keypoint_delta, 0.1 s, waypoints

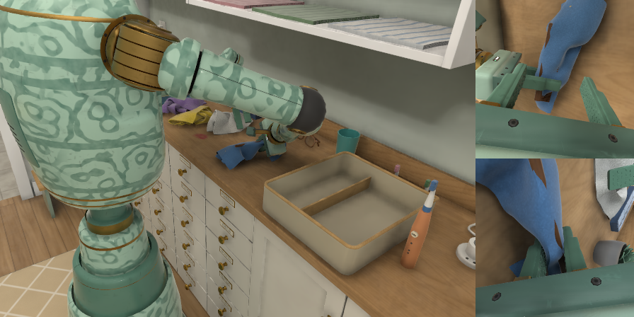R 94 559 1081, -29 66 69, -26 -75 61, 20. L 34 489 1104, 24 78 -57, -30 62 73, 70. Base. Camera 600, 2 49 87, 100 -3 0

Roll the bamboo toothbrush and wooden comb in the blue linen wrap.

R500494503501501498503511492 L500501501500500497500499498 B500500500
